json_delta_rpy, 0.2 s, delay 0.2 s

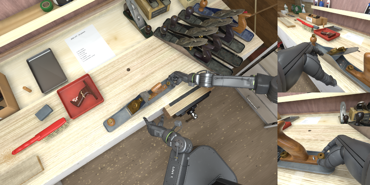R 674 -38 38, 13 69 -71, 98 -19 -1, 7, tips 13 26 104, 13 54 106, 6 37 54, -8 36 48, -18 35 44. L 569 162 94, 63 -39 -67, -52 -85 1, 53, tips 13 7 104, 13 -82 106, 6 -37 62, -9 -34 55, -18 -33 50. Base. Camera 476 300 968, 26 -17 -95, -59 -81 -1

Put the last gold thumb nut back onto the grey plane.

{"right": {"position": {"x": 0.8, "y": 12.0, "z": 1.1}, "grip": 0.00}}
